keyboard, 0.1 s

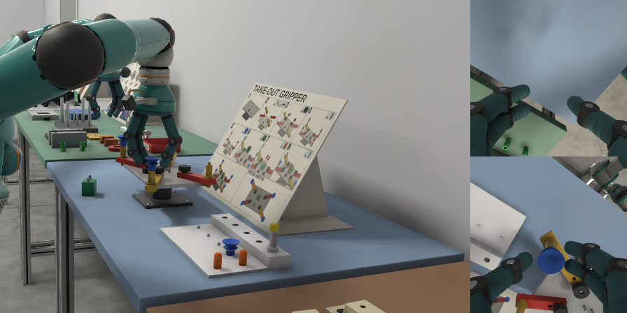R -151 233 1156, 0 100 3, -87 -2 49, 35, tips 0 -27 145, 12 26 147, -12 25 147. L -353 212 1671, 0 100 0, -57 0 -82, 41, tips 0 30 145, 12 -29 146, -12 -29 146. Base. Camera 1217, 1 19 98, 100 -5 0

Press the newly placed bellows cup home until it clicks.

R> r5 z3 L> x1
